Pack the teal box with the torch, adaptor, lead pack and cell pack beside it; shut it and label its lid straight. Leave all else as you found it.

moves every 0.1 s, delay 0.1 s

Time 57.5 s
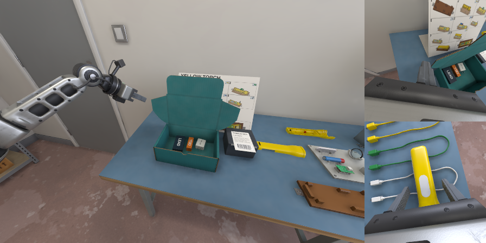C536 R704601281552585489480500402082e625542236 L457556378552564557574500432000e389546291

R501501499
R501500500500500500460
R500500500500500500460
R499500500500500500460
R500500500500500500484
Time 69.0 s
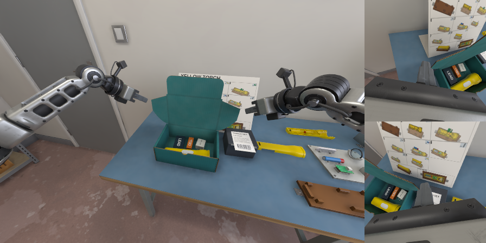C536 R562558356477564573595500530000e617538258 L459558379552564557574500432000e390547292

R487513514 L517513509501501500500
R488507505503500499500 L514508500503501500500
R489502495504500499500 L508503491504500499500
R490500488504500499500 L504500485504500499500
R488501486504499499500 L505501482503500499500
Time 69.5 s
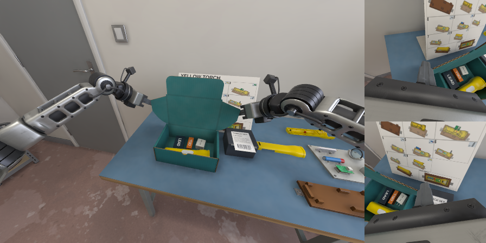C536 R557563359479561576596497529000e613542263 L465563380552562559573503432000e393550294

R487501485503499500500 L506501481503501499500
R486502485502499500500 L507502481502501499500
R486502486 L506502482
R485502487 L507502482
R484501488499499500500 L509501483499501500500
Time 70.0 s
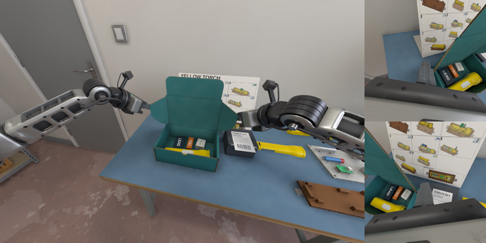C536 R551563351479558579596496529000e615544259 L467563370553559561573504432000e388549288

R484501490498498500500 L510501484499502500500
R485500493498494500500 L510500487499505500500
R487499496499490501515 L509500490499509500515
R492499500500487501500e504494496 L507500496500514500500
R497500502501484500532 L504500501500516500531
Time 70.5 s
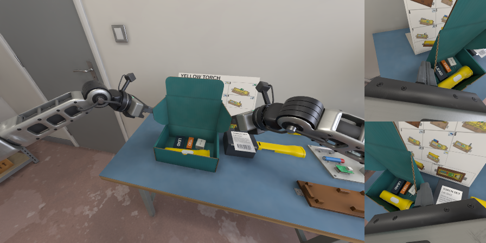C536 R544564347470560574592497539012e614544261 L471563364559559555566503425013e387549287

R501499504502483500500 L502499504501517499500
R502499505502483501513 L501499505501517499514
R501499506501483501500 L502499506501517499500
R500500507501483500512 L503500506501517499512
R498500507502482500500 L505499505501518499500
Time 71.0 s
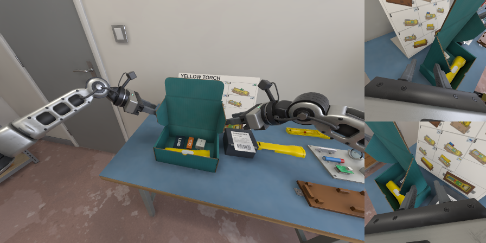C536 R544563350448558563575496565056e616542258 L472563366574558534539504408056e390551290

R496500506502482501508 L506499505501518499508
R495500506501483501500 L507499504501517498500
R494500505501483500500 L508500503501516499500
R492500503501483500500 L509500500501517499500
R490500502501483501497 L510500498500517499497
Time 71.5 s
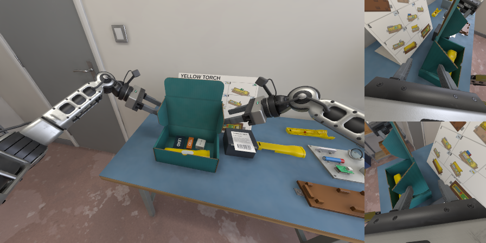C536 R542563353430556544551495586064e612545264 L476563368583556509508505400064e401554299

R490501501501483501500 L509501497500517499500
R490500501500483501500 L509500497500517499500
R490500501500483500500 L509500497500517500500
R491500501501483500500 L509501498500516501500
R492501501500483500500 L508502498500516500500
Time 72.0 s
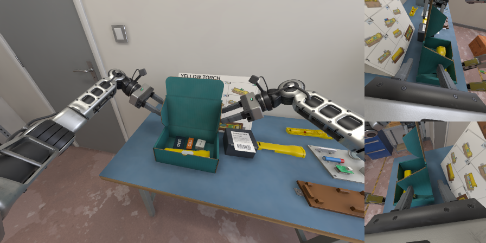C536 R537563354418554520521495598061e602546273 L480563367582554482475505403061e413551309

R492500501500485500500 L507502498500515500500
R494500501500489500500 L505501499500511501500
R496501501500492499500 L504501499500507501500
R498500501500496499500 L502501499500504501500
hold
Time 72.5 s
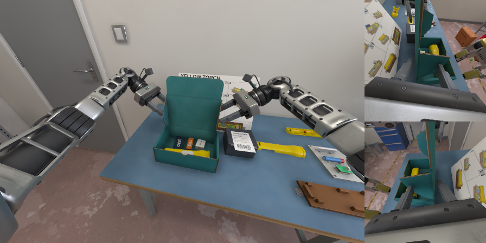C536 R535563354416554502499495600061e591543282 L483563366577553465456506411061e426546315

hold
hold
R499503496503500499496 L499503497503499500496
R498505491506500499492 L498505492506499499491
R497506488509501498500 L497506489509499498500
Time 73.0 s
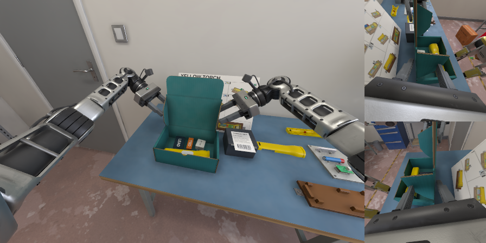C536 R534563354416555502498493600057e591544282 L483564365576555465455507411058e425546315

R497505488511501497500 L497507488511499498500
R498507489512500497500 L497508489512500497500
R498507490513499497500 L497507490512500497500
R498508491513500497500 L498507491513500497500
R497508491513500497500 L498507491513500497500
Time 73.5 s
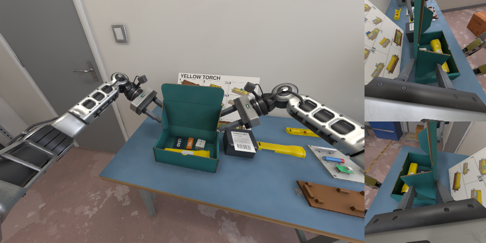C536 R533567347419557515497470595053e601549273 L481567359579557479457529415053e412554307

R498507492513500497500 L498507492513500497500
R498507492513500497500 L499507492513500497500
R498507492513500497500 L499507492513501497500
R498506492512500497500e510503487 L499507492512501498500
R498505493510499498500e508501490 L499505494510500498500
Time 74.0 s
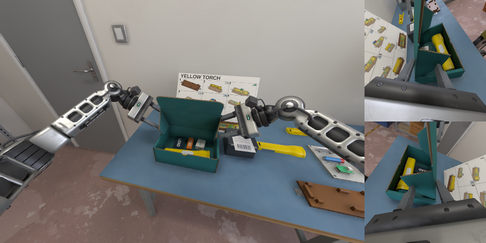C536 R532571343423556530495448585053e608553265 L480571355583556493458552425052e403559298

R499504495507499499500 L499503495507500498500e489500490
R499503498504500499500 L500502497504500499500
L500501499
hold
hold
R503499497499500502500
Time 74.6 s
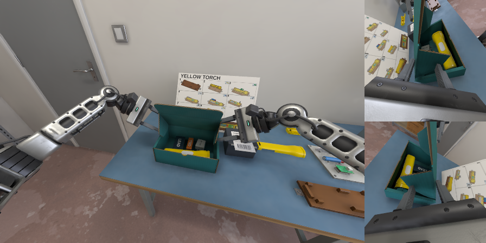C536 R532572342424555535493440580053e611553261 L480572353584555498460560431052e398560294

R505499495498501503513
R503500493499504505500
R499500493501507507513
R498500492501509509500
R497500493502509509506
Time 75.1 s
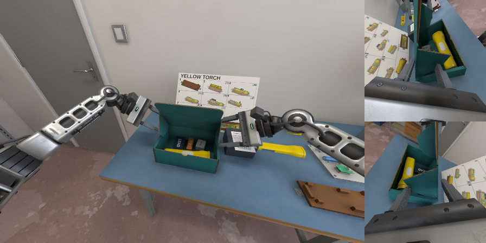C536 R533572339422551537500441581079e613555257 L480572353584555498460560431053e398560294

R495501495502507507500
R493501497501505504500
R492500500500502502500
R490500502500500501485
R493499503
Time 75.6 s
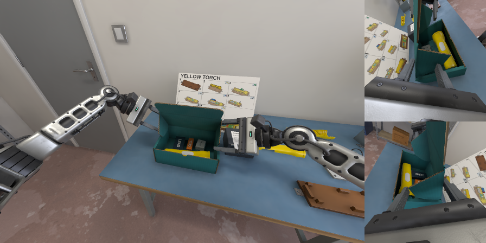C536 R530572337422540548518440578085e615558252 L480572353584555498460560431052e398560294

R498498503 L499500501
L491498504
L482495507499500499497
R499500500501500500495 L476485509497498498497
R499500500 L477473508495496496500
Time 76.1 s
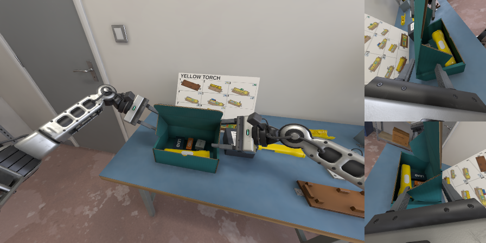C536 R528572338422540548518441579075e614558254 L477572354584555498459559431052e397559294

L487459503493494494500
L498450498492492492497
L505446495492491492500
L509449494492491492500
L518462491494494494500
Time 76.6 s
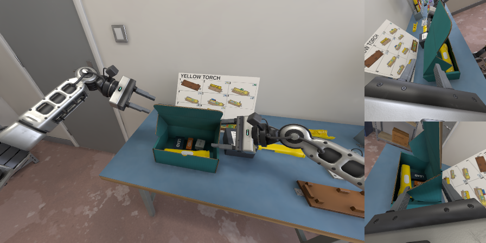C536 R528572338422540548518440578075e614558254 L471549356589545502475553419046e394553294

L527476487497496496500
L531487485
L528496484
L517504483
L505511482
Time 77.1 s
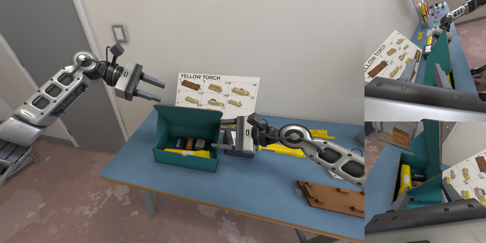C536 R528572338422540548518440578075e614558254 L484537349592540506484550415046e395551296

L498514483
L496516484
L497519486
R500499500498500500500 L497522488499501500503
L499524492
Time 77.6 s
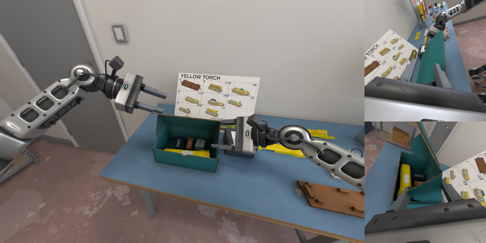C536 R528572338422539549517438577075e614558253 L485544340592539507485550415045e390553289

L500525497499501501503
L501523502
L501521505
L502518509
L502517511501500501495
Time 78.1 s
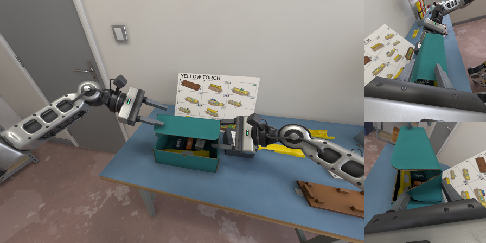C536 R528572338422540548518440578075e614558254 L485554340592539506484549414050e388556285

L502515512
L502513511
L501509508
hold
hold
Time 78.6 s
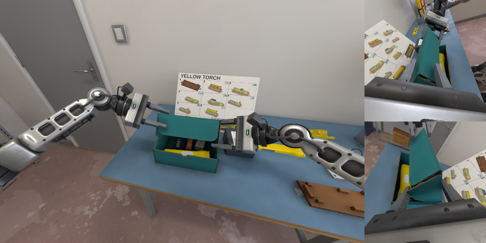C536 R528572338422540548518441579075e614558254 L486560344592539505484550415045e391559287

hold
R500502499501499500511 L500501501500500500500
R501503498502498499500 L500500500
R510503497
R521501496
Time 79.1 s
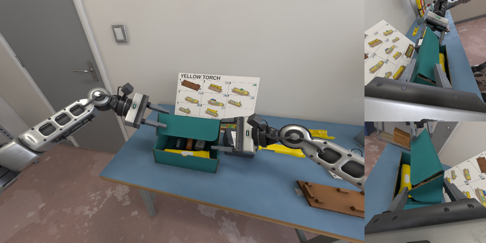C536 R528572337421540547516440578086e614558253 L486560344592539505484549415045e392559287

R532501494500501499500
R538503492500503496492 L500503501
R531504493501507492500 L500507498501499500500
R519506494501510488494 L499511495503498500500
R511506495501512487500 L498514493504498500500
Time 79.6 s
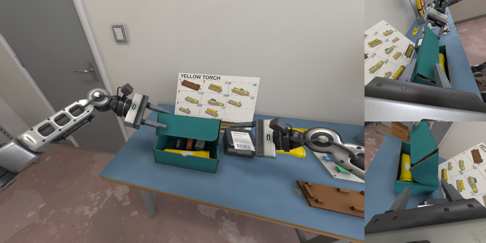C536 R543573334425543550516438577078e620555243 L486560343592539505484550415045e391559286

R509505496501512487494 L497516493504498500500
R509505496501512486500 L498517493504499500500
R510505496500513486494 L498519494504499500503
R510505496501513486500 L498519496503500500500
R510505496501512486494 L498519497502500500505
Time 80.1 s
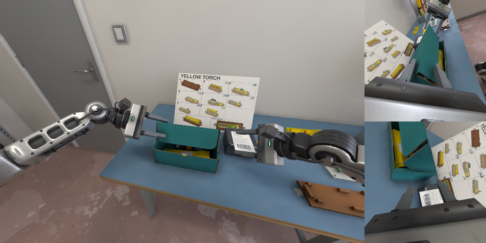C536 R549576331453559566516432572060e623550241 L485568339592537511487557419047e387560280

R510505495501512487500 L499519497499500501500
R510504495501513487494 L499519496496500502500
R510504495501513486500 L499514494492499502500
R510503495501512486495e493503516 L499509492488499503500
R510503495501512487500e493502516 L499505491487500503500e498491504
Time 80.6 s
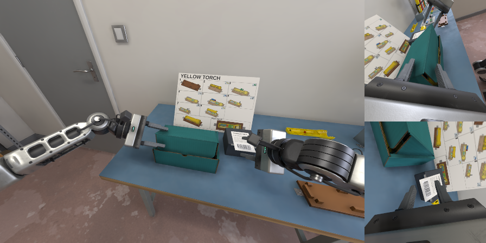C536 R555579328486565575514427566048e620552245 L484576336592537509487553416053e386562277

R510503494501511488497 L499503491487501503500e498492504
R507502495501508490500 L499504492487501503500
R504501497500506493500 L499506494487500503500
R502501499 L499508495489500503500
L499511495492500502500
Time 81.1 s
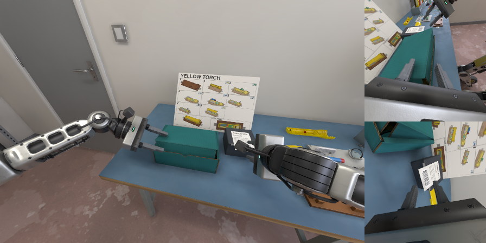C536 R559579325512564576511423563040e616554252 L484578332590543500485531406052e385559279

R501500500 L499513496495500501500
L499515497497500501500
L500513498
L500510499
hold
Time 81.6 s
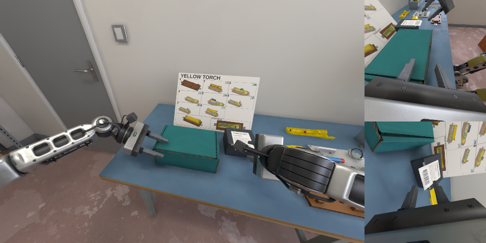C536 R559579325513564576511423563040e616554252 L483584330589545496484522404052e386560278

L500502500
L500501500
hold
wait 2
R501505506 L497492501
R502510511 L494482502
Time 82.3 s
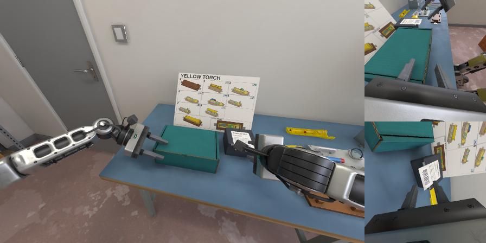C536 R559580326513564576511423563040e616554252 L483585329589545496484522404052e386561278

R502512514 L487472505498497500500
R502512515 L480469507497493501500
R502509515 L475473509495489501500
R503506514500500500495 L472480511494486501500
R502503513 L470485512493484502500
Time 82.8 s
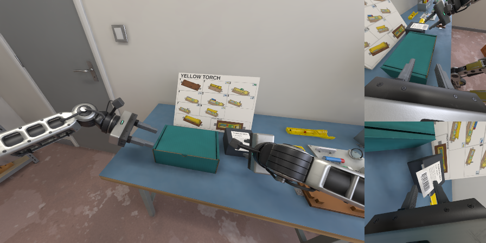C536 R561585334513564576511423563040e615556254 L473572333588546504496517401052e380550275

R501499512500500500474 L470486512493484502500
R501494507 L470486512493484502500
R502492506500501500490 L470486513493484502500
R501499500 L471487511494485502500
R500502498500500500500 L473488509495486502500
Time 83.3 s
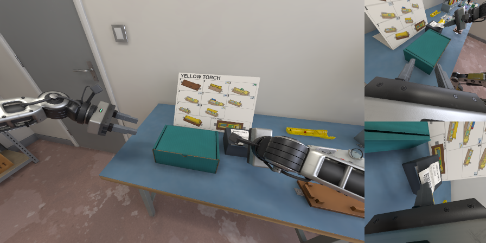C536 R561583337514564575512423563000e614555256 L457564339582552524526504403052e374527266

L479490508496489501500
L486493506497493501500
hold
L498499500500499500500
L500500500
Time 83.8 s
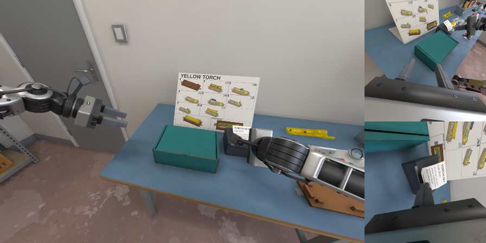C536 R561583337514563576511423562000e614555256 L449560342577555533539500408052e375515261

hold
hold
R500497500
R500491502
R501483505
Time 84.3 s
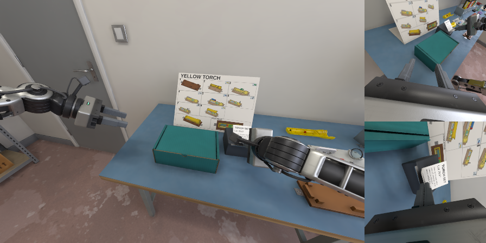C536 R561583337514564576511423563000e614555256 L449560342577555533540500408052e375515261

R501479506
R501474505
R499469503
R493466499
R484468495
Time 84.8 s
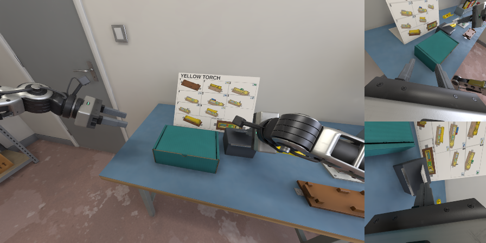C536 R561569339514564575511423563000e613550259 L449560342577555533540500408052e375515261

R469478497501500499500
R456489501502501499500
R450495503502501500500e465491537
R450495503502501500500e465478535
R450495502e465469532
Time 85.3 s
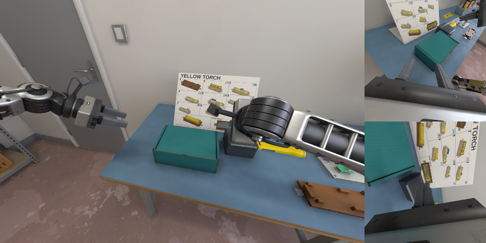C536 R541560339514562577511422561000e602545274 L449560342577555533540500408052e375515261

R449495502502500500500e460463529
R450495503502500500500e458462524 Le500500500
R451496502502500500500e456462519
R454499502e454473515
R460503502501500500500e458489511
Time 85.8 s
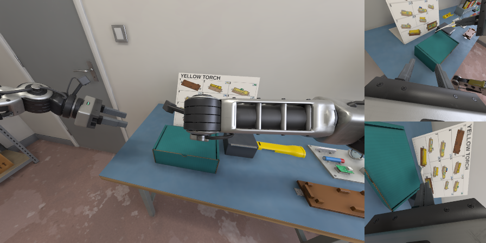C536 R514558340516559579511419558000e579526289 L449560342577555533540500408052e375515261

R474509501501500500500e472495506
R489513500e486495502
R498509500e496496500
Re500499500
hold
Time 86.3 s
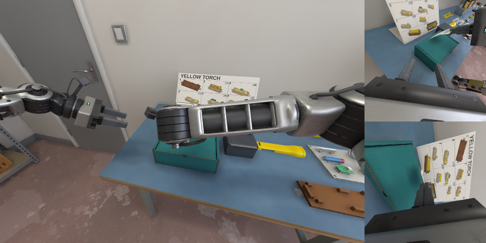C536 R504562341516558580512419557000e567522292 L449560342577555533540500408052e375515261

R500500500
R500502500
R501507502
R502513503501500500500
R502516501
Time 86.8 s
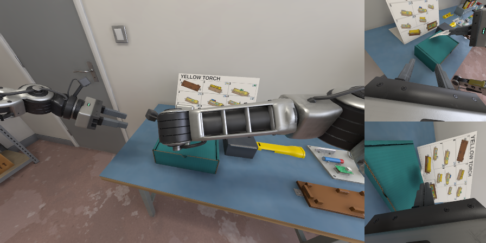C536 R504565341516558580512419557000e567523292 L449561342577555533540500408052e375515261

R500515496
R498514492
R498514490
R498514491
R498514492
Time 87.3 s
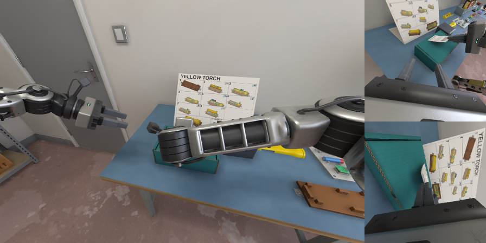C536 R504573338516558580512418556000e567528293 L449561342577555533540500408052e375515261

R498514494e496502500
R499513495e495498501
R500511497e496497500
R500510498e496497501
R500510499
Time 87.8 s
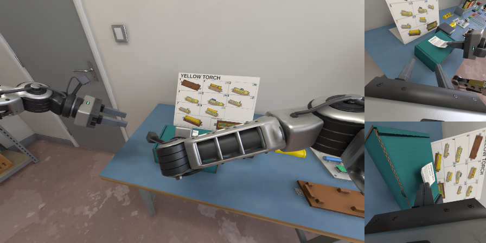C536 R504578336516557580512418556000e564527293 L449559343577555533540500408052e375514261

R500507499
hold
R499501500500500500516
R500497502
R500495503
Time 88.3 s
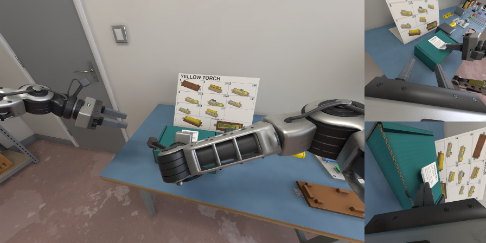C536 R504582335516557580511418556000e564529293 L449561342577555533540500408052e374515261

R499495495
R497497485e494490500
R496498480e490486500
R496498482e491489500
R498499490e494495500
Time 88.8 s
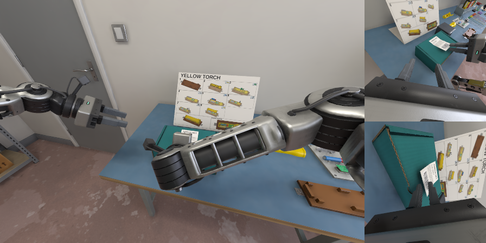C536 R502579329516557580511418556016e562524293 L449560342577555533540500408052e375515261

Re498500500
hold
R500500500
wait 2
R501502507499500500494
R503503514498500500484
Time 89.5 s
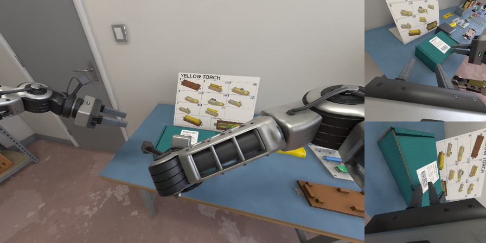C536 R502579328516558580512418556016e560523293 L449560342577555533540500408052e375515261

R504505519497500500500
R504506520497500500500
R503507515498500500500
R502509508
R501509503
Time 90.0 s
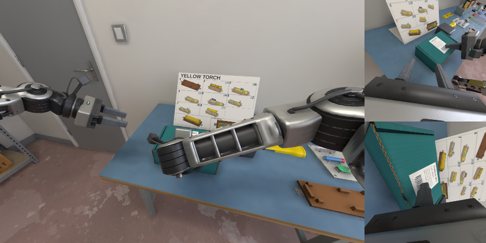C536 R504582336516561578512421560000e563524293 L449560342577555533540500408052e375515261

R500508500
R499505500499500501500
R499504500
R499498500
R500493502499500500500
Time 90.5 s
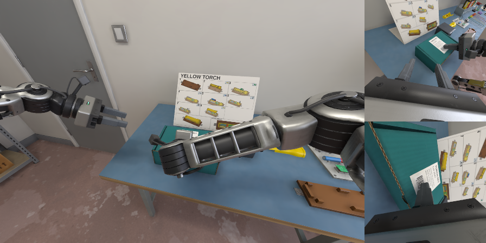C536 R504584337516561578512421560000e563526293 L449560343577555533540500408052e374515261

R502491512
R505495521
R505501521
R503505514
R501508507
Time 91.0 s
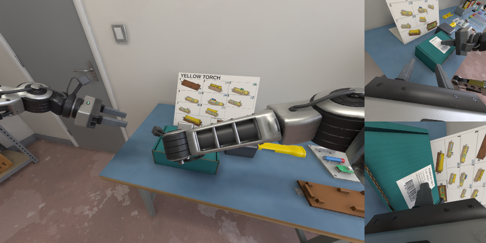C536 R505582344516562577512421560000e564524293 L449560342577555533540500408052e375515261

R500508502
R499505500
R499504500
R500498500
R500493503
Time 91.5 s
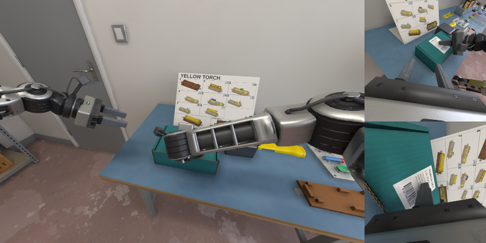C536 R506584346516561578512421560000e564526293 L449560343577555533540500408052e375515261

R502492512
R504496520
R505501520
R503504515
R501507507
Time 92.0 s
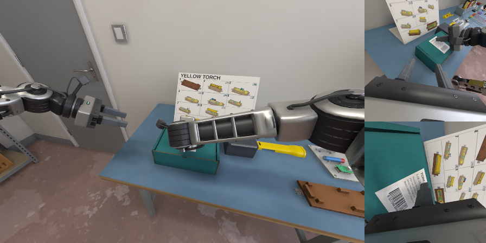C536 R507582353516562577512421561000e564525293 L449560342577555533540500408052e375515261

R500508502
R500505500
hold
hold
R500496500
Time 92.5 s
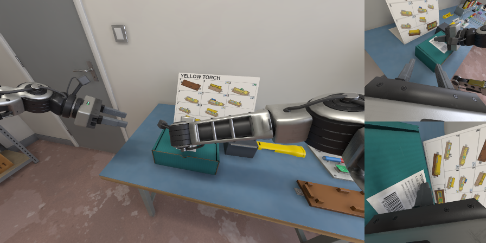C536 R507584355516561578512421560000e564526293 L449560343577555533540500408052e375515261

R501486499499500500510
R507473497501499502509
R515468492501499505517
R527472486501498509500
R536479480502497511520
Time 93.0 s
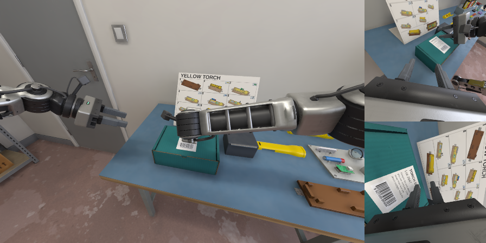C536 R511574353513561578514421560026e570521291 L449560342577555533540500408052e375515261

R540482478502497512500
R540483478502497513516
R539483479502497512500e555499461
R536485481502498511507e546498460
R527488486501498508500
